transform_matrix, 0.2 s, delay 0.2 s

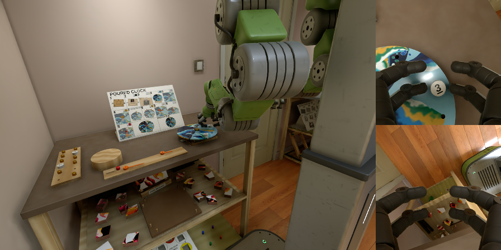R 369 -416 925, 0 0 -100, -86 51 0, 30, tips 18 -23 131, 18 23 131, -18 23 131, -18 -23 131. L 476 -11 887, 46 -26 -85, -49 -87 0, 32, tips 19 24 131, 18 -24 131, -18 -24 130, -18 24 130. Base. Camera -230 537 1211, 81 -47 -34, -51 -86 -5
right matrix: -0.507 -0.862 0.003 0.369 -0.862 0.507 0.002 -0.416 -0.003 -0.002 -1.000 0.925; gripper: 0.030; thumb: 0.018 -0.023 0.131; index: 0.018 0.023 0.131; middle: -0.018 0.023 0.131; ring: -0.018 -0.023 0.131
left matrix: 0.739 -0.490 0.463 0.476 -0.415 -0.872 -0.261 -0.011 0.531 0.001 -0.847 0.887; gripper: 0.032; thumb: 0.019 0.024 0.131; index: 0.018 -0.024 0.131; middle: -0.018 -0.024 0.130; ring: -0.018 0.024 0.130
base: 0.000 0.000 0.000

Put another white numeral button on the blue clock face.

right matrix: -0.507 -0.862 0.002 0.369 -0.862 0.507 0.001 -0.416 -0.002 -0.002 -1.000 0.925; index: 0.018 0.023 0.130; middle: -0.018 0.023 0.130; ring: -0.018 -0.022 0.131
left matrix: 0.751 -0.463 0.470 0.481 -0.392 -0.886 -0.246 0.004 0.531 0.001 -0.847 0.912
